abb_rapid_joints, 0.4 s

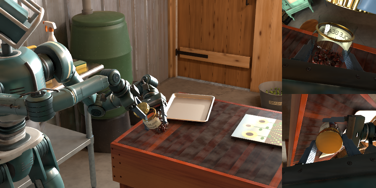R joints 93 -7 -89 75 -99 55 -132, 464 242 174, 24 57 -79, -66 69 30, 64. L joints 13 30 16 104 -104 85 -79, 500 296 95, 54 -66 -53, -83 -31 -47, 73. Torso joints 475. Camera 1330 -1074 903, -50 77 -39, 84 54 -3
T_ROB_R: MoveAbsJ [93.2,-7.2,-88.6,75.1,-98.6,55.1,-132.2], vmax, fine, tool0;
T_ROB_R: g_MoveTo 63.8;
T_ROB_L: MoveAbsJ [13.4,30.2,15.6,103.5,-104.5,84.7,-78.9], vmax, fine, tool0;
T_ROB_L: g_MoveTo 73.3;
Set_torso [474.8];

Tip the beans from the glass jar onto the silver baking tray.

T_ROB_R: MoveAbsJ [92.4,-5.9,-87.5,79.8,-99.9,58.0,-100.2], vmax, fine, tool0;
T_ROB_R: g_MoveTo 62.1;
T_ROB_L: MoveAbsJ [13.5,32.1,21.2,96.8,-97.3,86.6,-79.1], vmax, fine, tool0;
T_ROB_L: g_MoveTo 63.6;
